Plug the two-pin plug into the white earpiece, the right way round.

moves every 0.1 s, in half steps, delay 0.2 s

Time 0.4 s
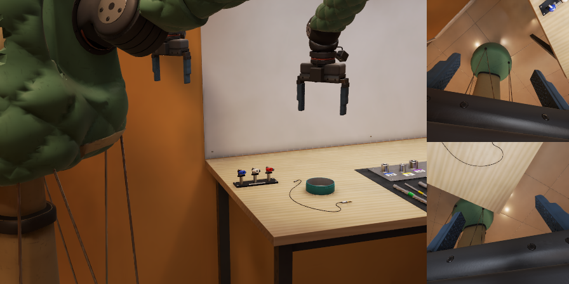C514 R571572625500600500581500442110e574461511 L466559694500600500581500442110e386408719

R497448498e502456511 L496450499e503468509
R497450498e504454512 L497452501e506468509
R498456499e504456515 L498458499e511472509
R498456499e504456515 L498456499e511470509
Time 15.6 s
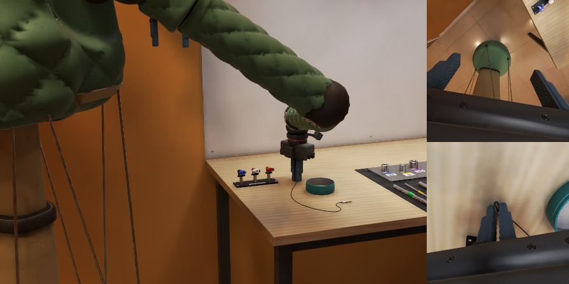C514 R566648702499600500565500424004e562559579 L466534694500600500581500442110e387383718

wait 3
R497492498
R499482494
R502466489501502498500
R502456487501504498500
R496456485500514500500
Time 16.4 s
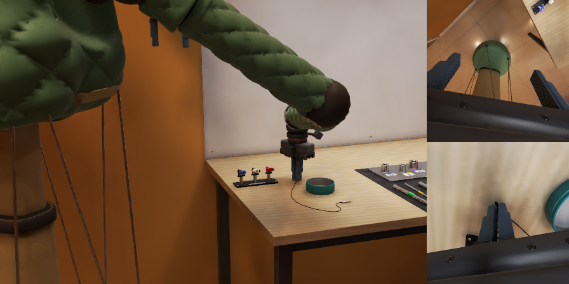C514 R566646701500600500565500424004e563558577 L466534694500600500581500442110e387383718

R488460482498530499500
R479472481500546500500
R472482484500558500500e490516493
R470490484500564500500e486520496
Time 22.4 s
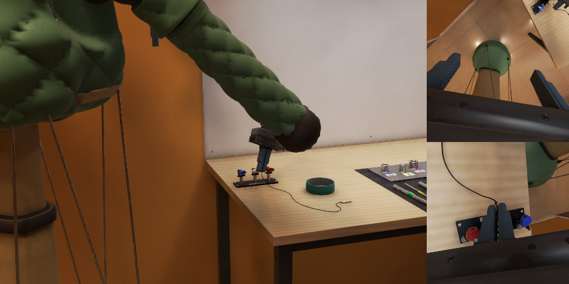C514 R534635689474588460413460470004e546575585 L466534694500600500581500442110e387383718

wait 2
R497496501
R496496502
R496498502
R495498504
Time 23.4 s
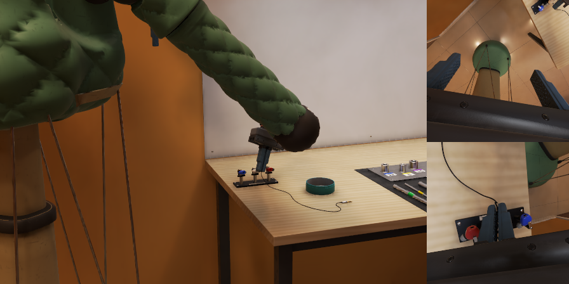C514 R534635690474587459413460470004e546575586 L466534694500600500581500442110e387383718

R495500504
hold
hold
R495500504
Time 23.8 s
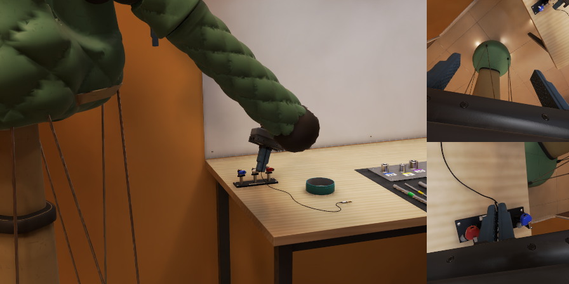C514 R534635690473587459414460470004e546575586 L466534694500600500581500442110e387383718

hold
hold
R497498501
R498496499
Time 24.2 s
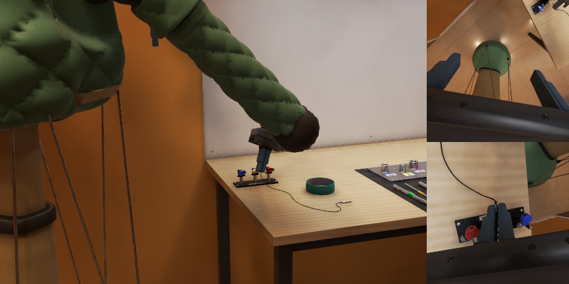C514 R534636690473587459414460470004e546575586 L466534694500600500581500442110e387383718

R499496497
R501496496
hold
hold
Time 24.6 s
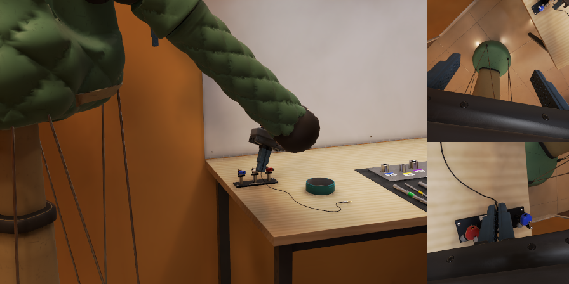C514 R535636690473588460413460470004e546575585 L466534694500600500581500442110e387383718

R497498498
hold
hold
R497496501
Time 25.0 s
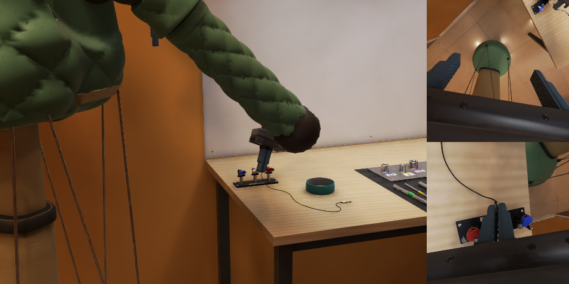C514 R535636689473588460413460470004e546575585 L466534694500600500581500442110e387383718

hold
R497496501
hold
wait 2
R497496501488494497500e507478541
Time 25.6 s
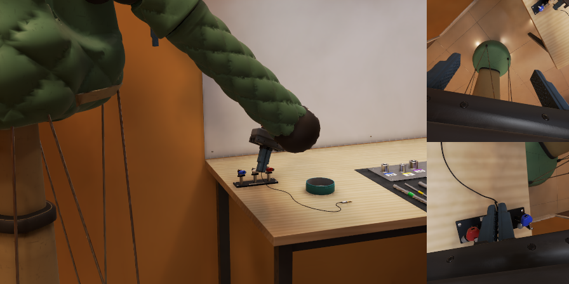C514 R535636689473588460413460470004e546575585 L466534694500600500581500442110e387383718

R497494501477490494500e515464561
R499492502e516466552
R498496499494498498500e511478527
L497496498
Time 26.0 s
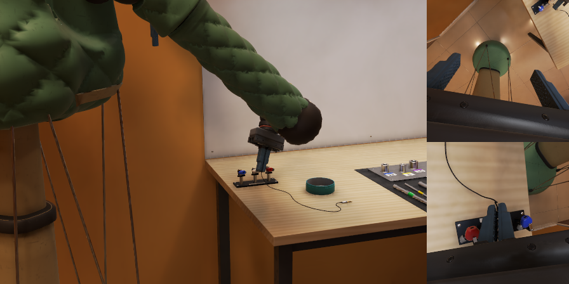C514 R535635689477584450414459470004e549570591 L466534694500600500581500442110e387383718

R497496498
hold
R497496498
hold
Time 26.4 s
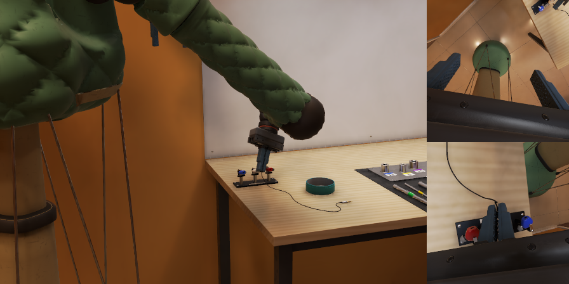C514 R535635689477583450414459470004e550569591 L466534694500600500581500442110e387382718

hold
R497498501499500497500e501492520
R497498501e505486521 L496498499
Re503490521
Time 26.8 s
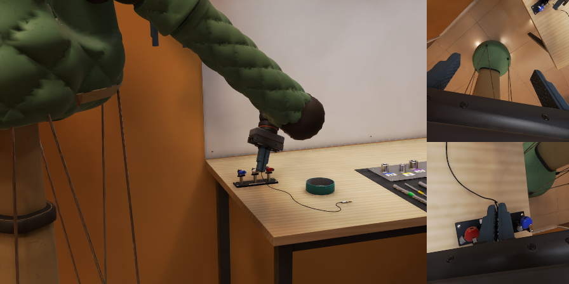C514 R534635689478584450414459470004e550568592 L466534694500600500581500442110e387383718

hold
hold
hold
hold
hold
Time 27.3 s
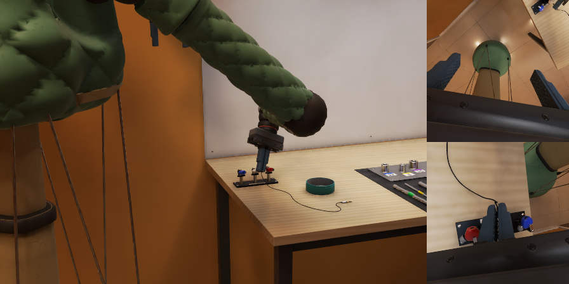C514 R535635689478584450413460470004e551567592 L466534694500600500581500442110e387382718

R497498498
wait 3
R497496501e501492520
R496496502e504486522
R495496504e505484525
R497498505e503486524
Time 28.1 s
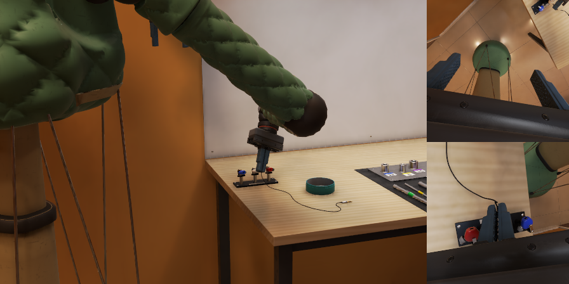C514 R534636689478584450413460470004e552566592 L466534694500600500581500442110e387382718

R496498502e500492522
R497496501500500500500
R497496501
hold
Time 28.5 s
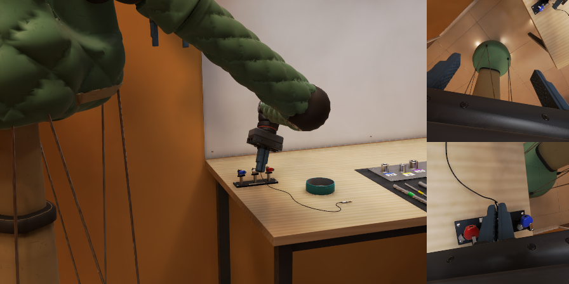C514 R534636690478583449413460470004e554563594 L466534694500600500581500442110e387382718

hold
R497498501
R497500501
hold
hold
R498500499
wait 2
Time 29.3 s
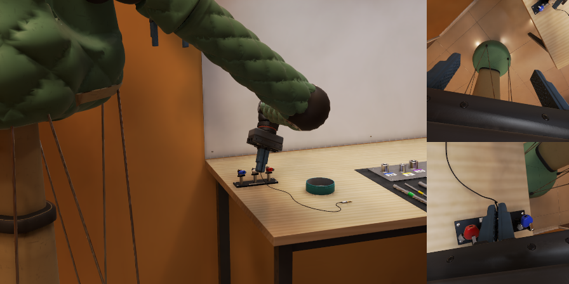C514 R534636690478583449414459470004e554564594 L466534694500600500581500442110e387383718

R498498499
R497496501
hold
hold
R497494501
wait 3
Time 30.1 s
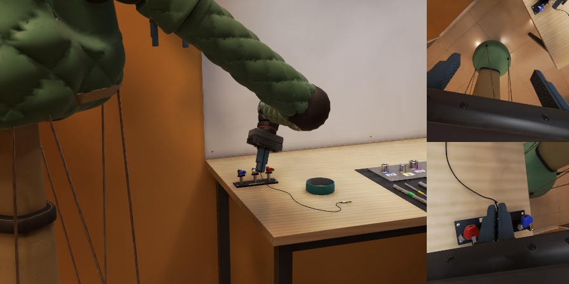C514 R534636690478583449413460470004e554564594 L466534694500600500581500442110e387382718

R496498502
R495498504
R494498506
R494500506
R494500506
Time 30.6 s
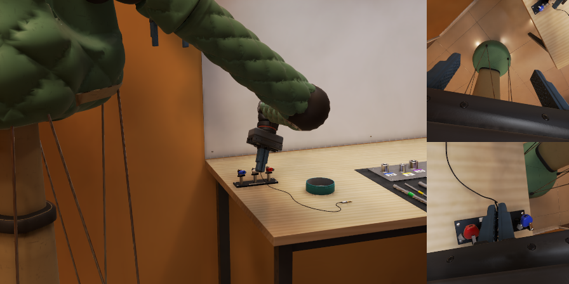C514 R534636690479583449413460470004e553564594 L466534694500600500581500442110e387382718

hold
R495498504
hold
hold
R494498506
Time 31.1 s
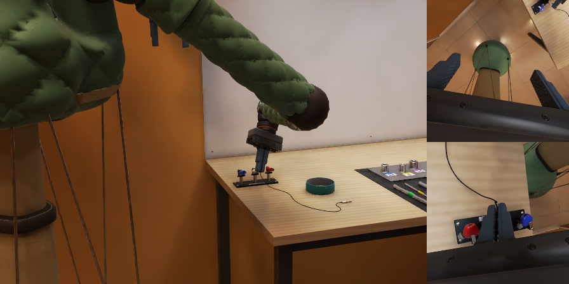C514 R534636691479583449414459470004e553564595 L466534694500600500581500442110e387383718

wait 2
R494498506497502498500e495492528
R494496506492502494500e498486539
R494496506493500496500e495490533
hold
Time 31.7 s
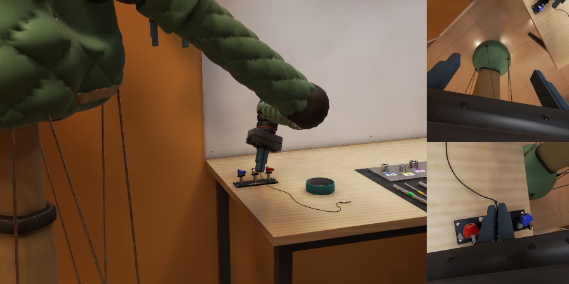C514 R534636691480581445413460472004e554562598 L466534694500600500581500442110e387383718

hold
hold
R495498504513498494500
R495500504521496490500
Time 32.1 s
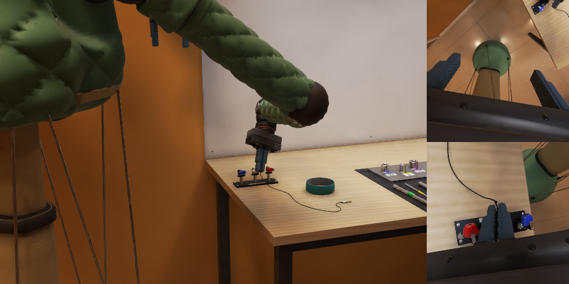C514 R534636691481581444412460473004e554561598 L466534694500600500581500442110e387383718

R495500504516498494500
hold
R495498504503500499500
hold
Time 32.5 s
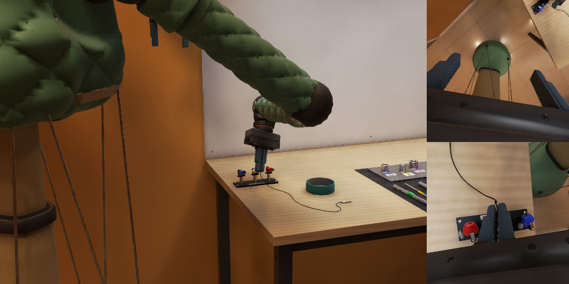C514 R534636691486586451411467467004e555561595 L466534694500600500581500442110e387383718

hold
R495500504504504512500
R495502504505504521500
R496500502504504515500
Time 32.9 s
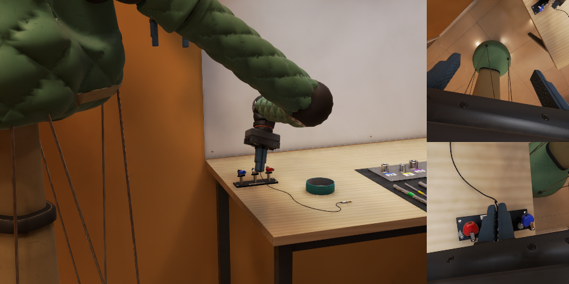C514 R534636691483586452412464468004e555562594 L466534694500600500581500442110e387383718

R496500502
hold
R495500504
R495500504502500501500
R495500504491502506500
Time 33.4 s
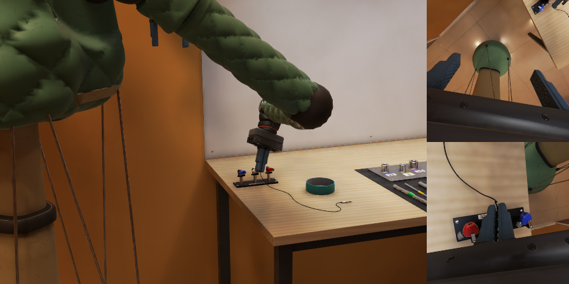C514 R534636691476585453414459469004e555562593 L466534694500600500581500442110e387383718

R495498504484504509500e490490547
R495498504488504507500
R496498502496502502500
hold
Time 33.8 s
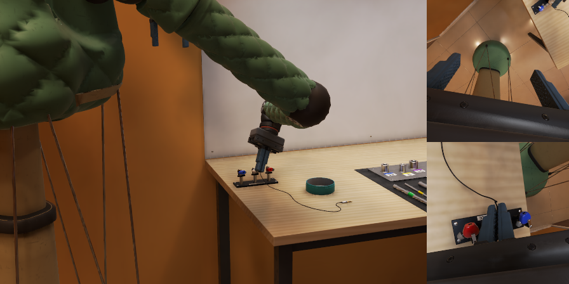C514 R534636691471579447416452474003e554561597 L466534694500600500581500442110e387383718

hold
R495500504504500498500
R494500506503500495500
hold
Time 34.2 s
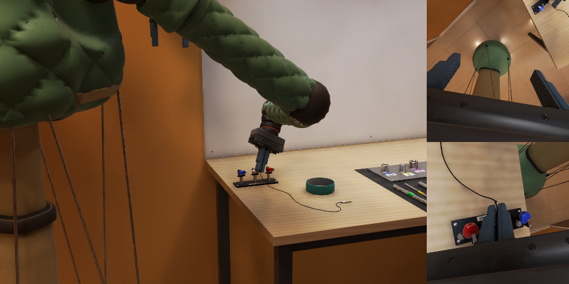C514 R534636691472580447416453474003e554561597 L466534694500600500581500442110e387383718

hold
R494500506503500499500
hold
hold
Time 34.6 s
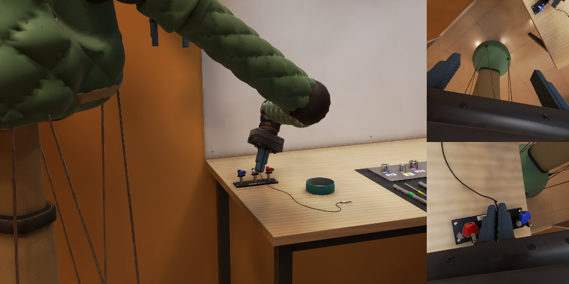C514 R534636691473580447415454473004e554561598 L466534694500600500581500442110e387383718

R495500504
R496498502
R498498499
R498498496
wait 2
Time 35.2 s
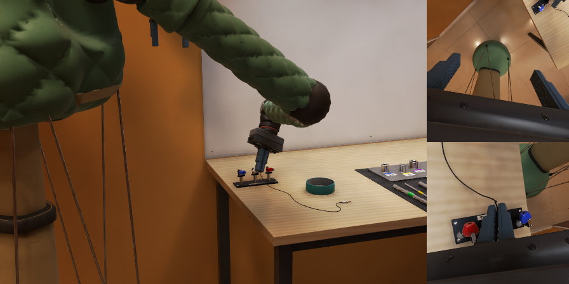C514 R534636691473581447415454473004e555561597 L466534694500600500581500442110e387383718

R497496498
hold
R498496499500500500515
hold
